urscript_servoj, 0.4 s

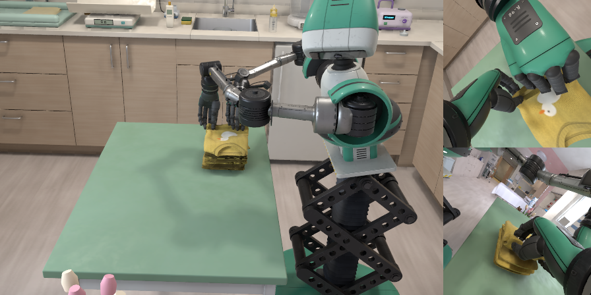R joints 53 84 -57 125 141 -45 -74, 376 -136 100, 2 46 -89, 11 88 46, 3, tips 17 43 122, 23 62 126, 4 60 126, -13 55 122, -27 56 109. L joints 99 -6 -85 64 88 -85 -20, 479 -136 98, 1 48 -88, -1 88 48, 3, tips 16 -41 123, 19 -59 126, 4 -57 126, -13 -51 122, -28 -53 109. Torso joints 195. Base. Camera 441 1491 850, 0 -89 -46, -100 -2 3
servoj([0.9301, 1.4688, -0.9871, 2.1876, 2.4613, -0.7887, -1.2898]) # right
rq_move(247) # right
set_thumb([0.017, 0.043, 0.122]) # right
set_index([0.023, 0.062, 0.126]) # right
set_middle([0.004, 0.060, 0.126]) # right
set_ring([-0.013, 0.055, 0.122]) # right
set_little([-0.027, 0.056, 0.109]) # right
servoj([1.7263, -0.1058, -1.4909, 1.1160, 1.5438, -1.4856, -0.3469]) # left
rq_move(248) # left
set_thumb([0.016, -0.041, 0.123]) # left
set_index([0.019, -0.059, 0.126]) # left
set_middle([0.004, -0.057, 0.126]) # left
set_ring([-0.013, -0.051, 0.122]) # left
set_little([-0.028, -0.053, 0.109]) # left
set_torso([0.195])
set_base([0.000, 0.000, 0.0000])

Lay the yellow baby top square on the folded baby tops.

servoj([0.9179, 1.4599, -0.9960, 2.1776, 2.4470, -0.7877, -1.3019]) # right
rq_move(255) # right
set_thumb([0.018, 0.062, 0.113]) # right
set_index([0.020, 0.045, 0.119]) # right
set_middle([0.004, 0.051, 0.122]) # right
set_ring([-0.013, 0.054, 0.122]) # right
servoj([1.7094, -0.1063, -1.4973, 1.1143, 1.5333, -1.4706, -0.3489]) # left
rq_move(255) # left
set_thumb([0.018, -0.063, 0.113]) # left
set_index([0.020, -0.043, 0.119]) # left
set_middle([0.005, -0.049, 0.122]) # left
set_ring([-0.013, -0.052, 0.122]) # left
set_little([-0.028, -0.054, 0.109]) # left
set_base([0.000, 0.000, 0.0001])
